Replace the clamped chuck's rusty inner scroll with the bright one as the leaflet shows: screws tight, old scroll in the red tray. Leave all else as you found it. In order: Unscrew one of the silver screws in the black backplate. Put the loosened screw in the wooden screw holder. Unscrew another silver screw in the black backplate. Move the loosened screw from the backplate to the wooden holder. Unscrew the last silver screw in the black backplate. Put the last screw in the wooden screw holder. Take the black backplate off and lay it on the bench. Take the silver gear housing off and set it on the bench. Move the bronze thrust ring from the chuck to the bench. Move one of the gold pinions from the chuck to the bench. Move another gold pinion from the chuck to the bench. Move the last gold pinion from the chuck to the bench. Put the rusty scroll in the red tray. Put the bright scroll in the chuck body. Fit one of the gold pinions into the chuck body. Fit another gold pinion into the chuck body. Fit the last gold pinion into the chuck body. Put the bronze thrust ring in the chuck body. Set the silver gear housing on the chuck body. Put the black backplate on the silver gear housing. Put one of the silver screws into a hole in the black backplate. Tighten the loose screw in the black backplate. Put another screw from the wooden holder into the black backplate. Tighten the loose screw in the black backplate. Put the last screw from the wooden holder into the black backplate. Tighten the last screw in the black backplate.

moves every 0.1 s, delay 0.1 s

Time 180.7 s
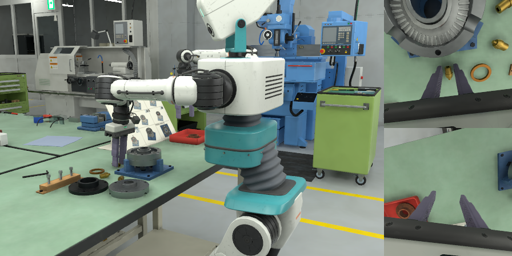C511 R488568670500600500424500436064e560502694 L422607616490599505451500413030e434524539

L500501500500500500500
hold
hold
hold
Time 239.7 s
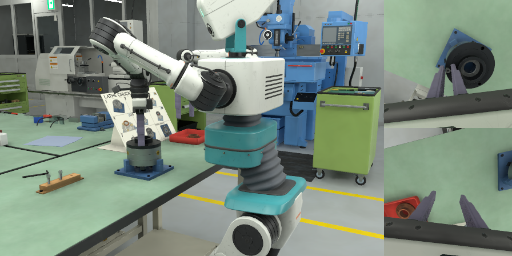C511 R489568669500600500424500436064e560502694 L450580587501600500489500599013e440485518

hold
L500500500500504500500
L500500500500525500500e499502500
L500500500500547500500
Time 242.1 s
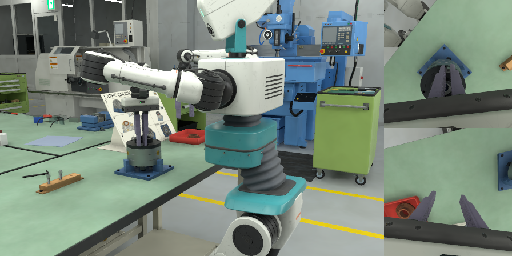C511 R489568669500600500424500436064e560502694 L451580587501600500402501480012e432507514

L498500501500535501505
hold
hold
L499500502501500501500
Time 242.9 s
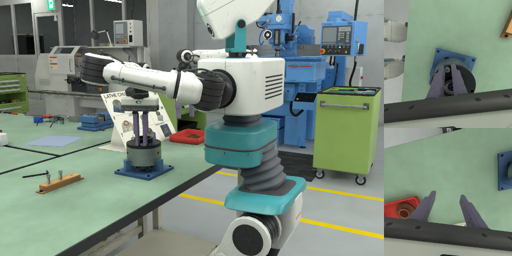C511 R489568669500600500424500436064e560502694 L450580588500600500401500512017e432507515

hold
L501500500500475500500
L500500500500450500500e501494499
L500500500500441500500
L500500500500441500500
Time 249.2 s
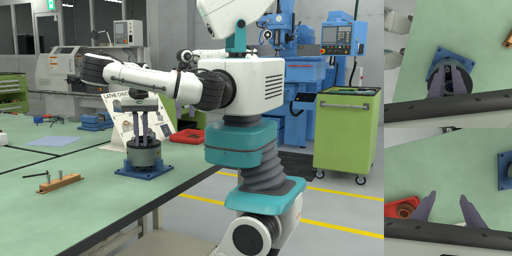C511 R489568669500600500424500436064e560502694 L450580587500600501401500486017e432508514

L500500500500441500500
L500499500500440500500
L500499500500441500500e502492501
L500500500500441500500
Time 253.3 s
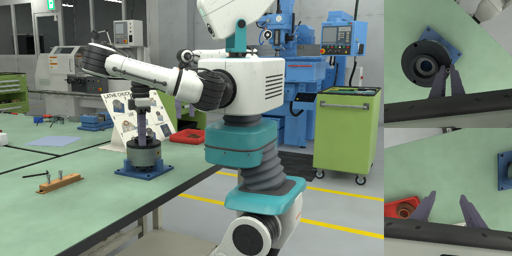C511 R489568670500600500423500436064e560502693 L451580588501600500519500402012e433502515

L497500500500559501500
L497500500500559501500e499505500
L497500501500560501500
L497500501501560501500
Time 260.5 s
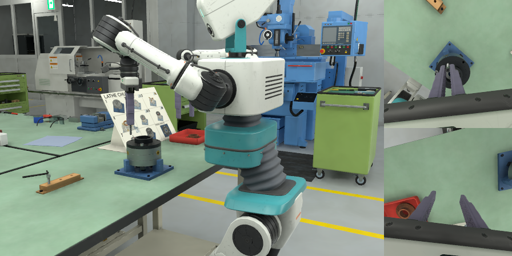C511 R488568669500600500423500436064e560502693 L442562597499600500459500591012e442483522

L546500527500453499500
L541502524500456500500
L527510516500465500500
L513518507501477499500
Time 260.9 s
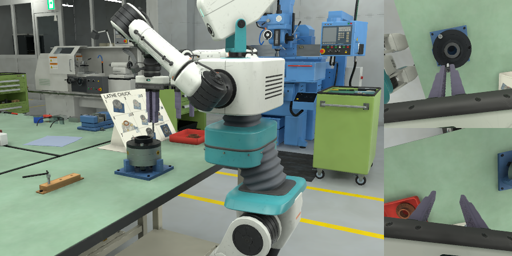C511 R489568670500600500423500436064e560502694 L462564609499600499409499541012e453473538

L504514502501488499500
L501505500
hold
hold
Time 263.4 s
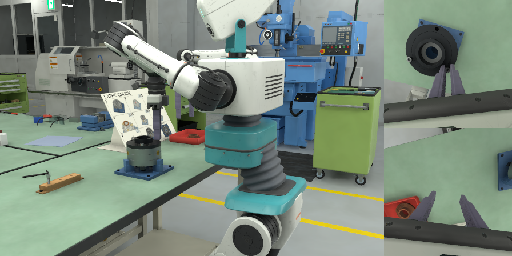C511 R489568669500600500424500436064e560502694 L463579609500600500521500598012e444487541

L500501500500558500500
L500501500500558500500
L500501500500558500500
L500501500500558500500
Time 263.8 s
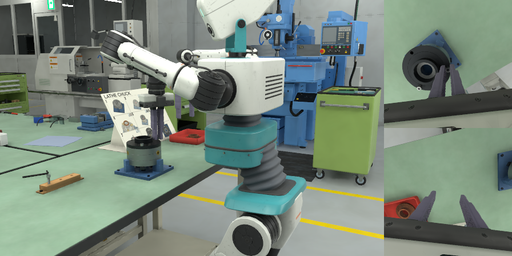C511 R489568669500600500423500436064e560502694 L463579610500600500589500546012e441493540

L500501500499559500500
L500501500499559500500e497510502
L500501500500558500500
L499501500500558500500
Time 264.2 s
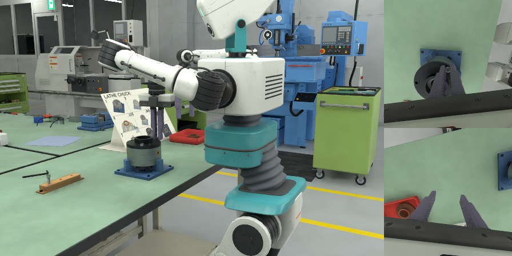C511 R489568669500600500423500436064e560502694 L463579609500600500587500450012e438499540

L499501500500558500500
L499501500500558500500
L499501500499558500500e498507500
L499501500499558500500
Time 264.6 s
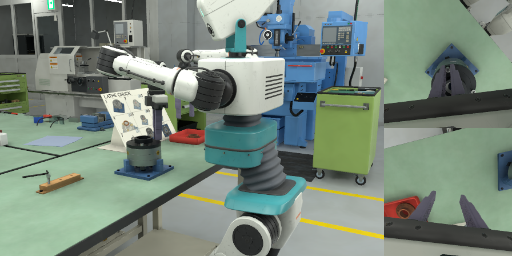C511 R489568669500600500423500436064e560502694 L463579609500600500528500404012e437503539

L499501500500559500500
L499501500500559500500
L499501500500558500500e499506501
L499501501500558500500
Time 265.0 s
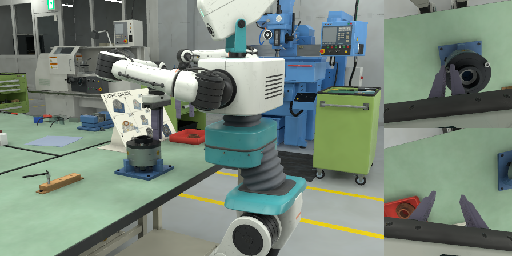C511 R489568669500600500423500436064e560502694 L463579609500600500443500418012e436507539

L499501501500558500500
L500501501500558500500
L500501501500554500510
L500501501500534500505
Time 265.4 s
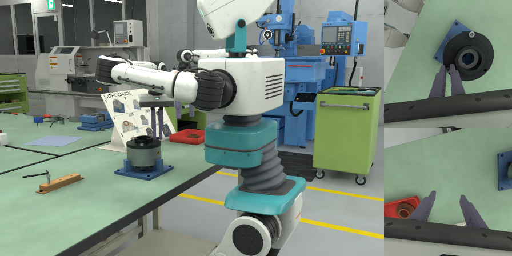C511 R489568669500600500424500436064e560502694 L463579609500600500400500491012e435510539

L500501501500512500500
hold
hold
hold
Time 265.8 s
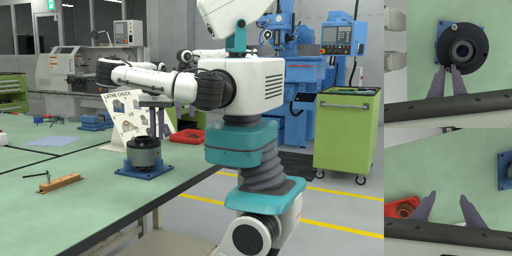C511 R489568669500600500423500436064e560502694 L463580610500600500402500522017e435511540

L500500499
hold
hold
hold
L500500500500475500500e501494500
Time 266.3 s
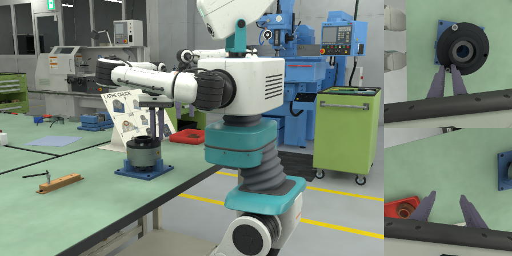C511 R489568669500600500424500436064e560502694 L463580609500600500402500521017e435511539

L500500500500450500500
L500500500500442500500
L500500501500441500500
L500500501500441500500e502491500
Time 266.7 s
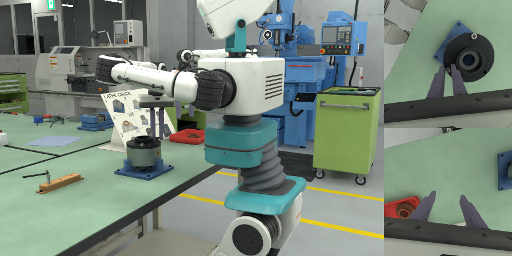C511 R489568669500600500424500436064e560502694 L463580609500600500407500464017e436509539

L500500500500441500500
L500499499500441500500
L500499500500440500500
L500500500500440500500
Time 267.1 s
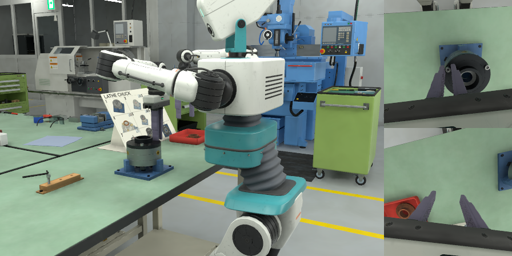C511 R489568669500600500423500436064e560502694 L463580610500600500470500405017e436505540

L500500500500441500500e503489500
L500500500500441500500
L500500500500441500500
L500500500500441500500
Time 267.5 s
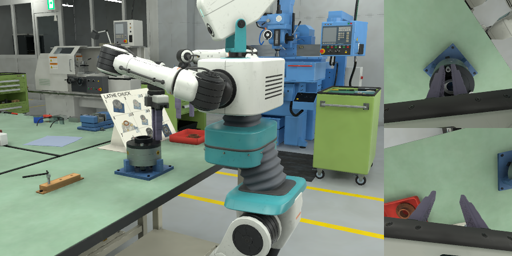C511 R489568669500600500423500436064e560502694 L463579610500600500556500417017e438501540

L500500500500441500500e504488500
L501500500500441500500
L500499500500440501500
L500500500500440501500
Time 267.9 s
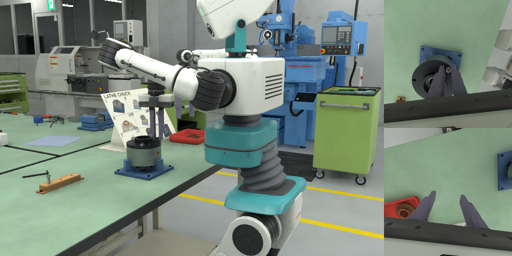C511 R489568669500600500424500436064e560502694 L463580610500600499600500492017e439497540

L500500500501441500500
L500500500501441500500e507485500
L500499500500441500500
L500499500500441500500
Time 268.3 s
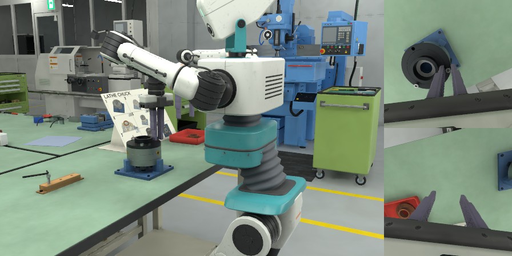C511 R488568669500600500424500436064e560502694 L463580609500600500568500573017e442491540

L500500500500445500483
L500500500500466500500
L500500500500488500500
L500500500
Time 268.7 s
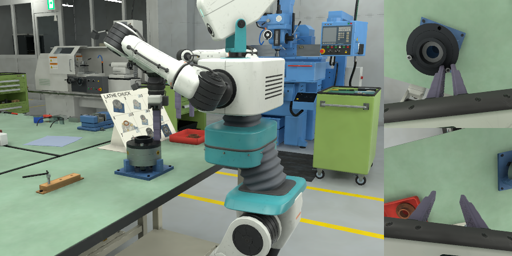C511 R489568669500600500423500436064e560502694 L463579610500600500501500600017e445486541

L500500500500500500500
hold
L500500500500504500500
L500500500500525500500
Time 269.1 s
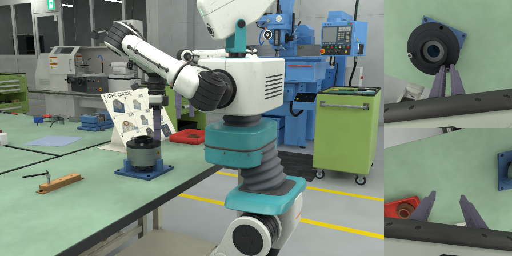C511 R489568669500600500424500436064e560502694 L463579609500600500500500600012e445486541

L500500500500547500500
L500500500500557500500
L500500500500559500500e494512499
L500500500500559500500
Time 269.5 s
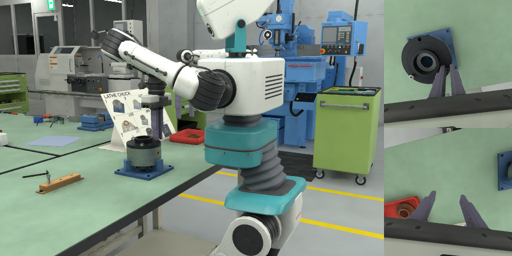C511 R489568669500600500424500436064e560502694 L463579609500600500564500577012e442491541

L500500500500559500500
L500500500500560500500
L500500500500560500500
L500500500500559500500e496509499
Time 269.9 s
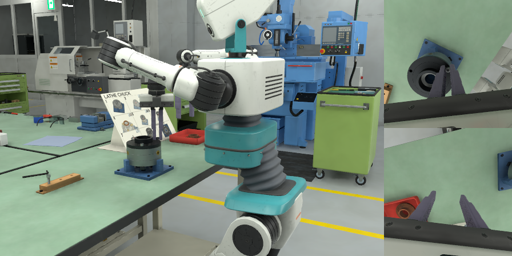C511 R489568670500600500423500436064e560502694 L463579610500600500600500497012e439496540

L500500500499559500500
L499500500499559500500
L499500500500559500500
L499500500500559500500e497509499
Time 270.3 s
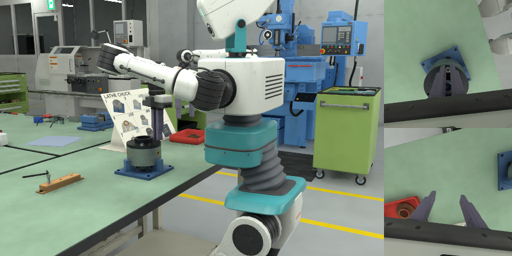C511 R489568670500600500423500436064e560502694 L463579609500600500561500420012e438501540

L499500500500559500500
L499500500500560500500
L499500500500560500500e499506501
L499500500500559500500
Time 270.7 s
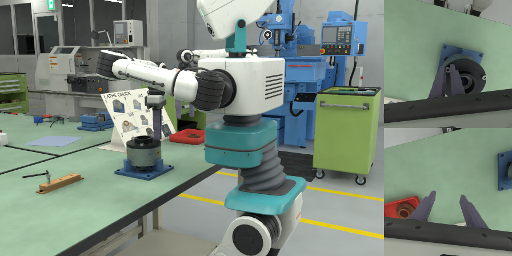C511 R489568669500600500424500436064e560502694 L463580609500600500475500403012e436505539

L499500500500559500500
L499500501500559500500
L499500501500559500500
L500500501500559500500e500504502
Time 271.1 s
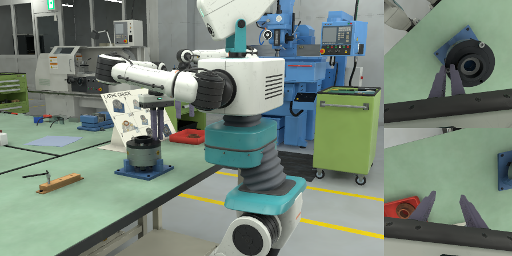C511 R489568669500600500423500436064e560502694 L463580609500600500409500459012e436509539

L500500501500555500510
L500501501500535500505
hold
hold
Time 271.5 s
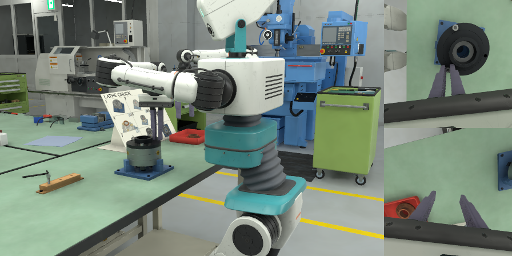C511 R489568669500600500423500436064e560502694 L463580609500600500402500522014e435511540

L500501500500500500500
hold
hold
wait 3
L500499500500475500500
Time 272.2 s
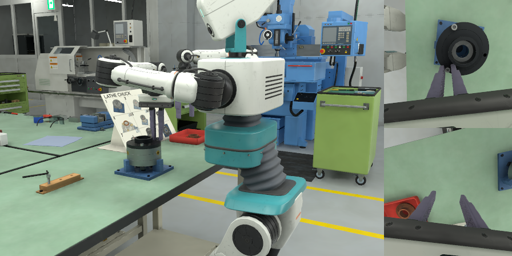C511 R489568669500600500424500436064e560502694 L463580610500600500402500522017e435511540

L500499500500450500500
L500500500500441500500
L501500500500441500500e502490500
L500500500500441500500
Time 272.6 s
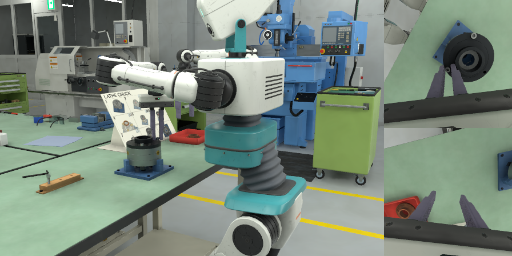C511 R489568669500600500424500436064e560502694 L463580610500600500407500464017e436509540

L500500500500441500500
L500500500500440500500
L500500500500440500500
L500500500500441500500e502490499
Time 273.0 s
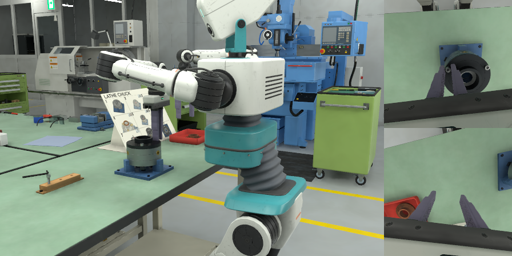C511 R489568669500600500424500436064e560502694 L463580610500600500481500402017e437505540

L500500500500441500500
L500499500500441500500
L500500500500441500500
L500500500500441500500
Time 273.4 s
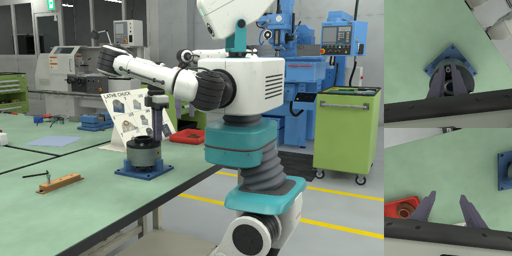C511 R489568669500600500424500436064e560502694 L463580609500600500556500417017e437502540

L500500500500441500500e504487499
L500499500500441500500
L500499500500440501500
L500500500500440501500
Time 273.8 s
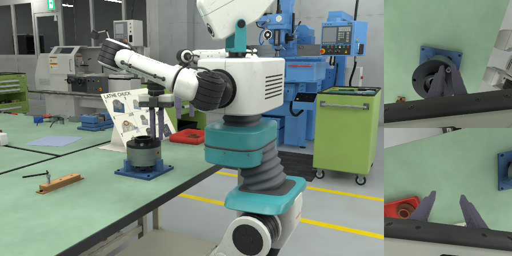C511 R489568669500600500424500436064e560502694 L463580610500600500600499492017e439497540

L500500500500441500500
L500500500500441500500
L500499500500441500500e508484501
L501500500500441500500
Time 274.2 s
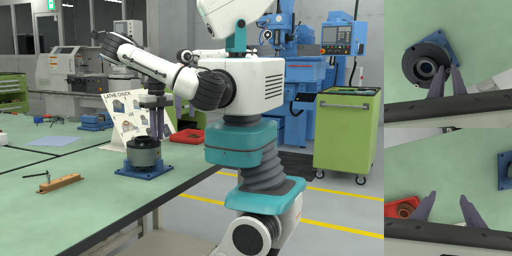C511 R489568669500600500423500436064e560502694 L463580610500600500560500580017e442491541

L500500500500445501483
L500500500500465500500
hold
hold
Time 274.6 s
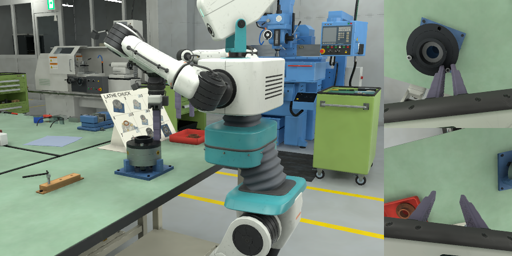C511 R489568670500600500423500436064e560502694 L463579610500600500501500600017e444487541

hold
hold
L500500500500504500500
L500500500500525500500
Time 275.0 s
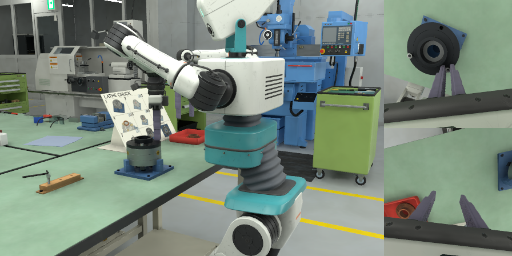C511 R489568669500600500424500436064e560502694 L463579609501600500500500600012e444487541

L500500500500547500500
L500500500500557500500
L500500500500559500500
L500500500500559500500e494511498
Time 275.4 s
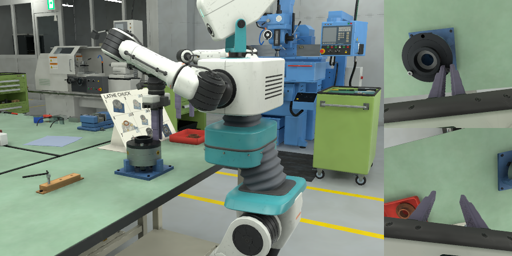C511 R489568670500600500424500436064e560502694 L463580610500600500564500577012e441493541

L500500500500559500500
L500500500500559500500
L500500500500559499500
L500500500500560499500e496510499
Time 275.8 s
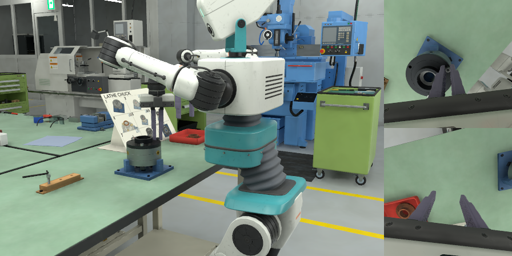C511 R489568670500600500423500436064e560502694 L463580610500600500600500509012e439497540

L500500500500560500500
L499500500500559500500
L499500500500559500500
L499500500500559500500
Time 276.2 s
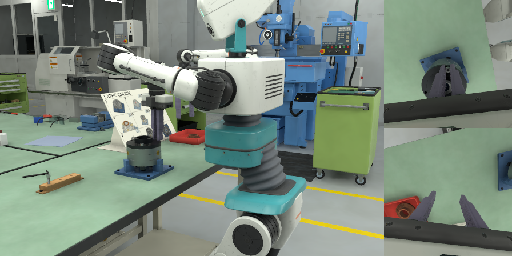C511 R489568670500600500423500436064e560502694 L463580610500600500569500428012e438501540

L499500500500559500500e498507500
L499500500500559500500
L499500500500559500500
L499500500500559500500
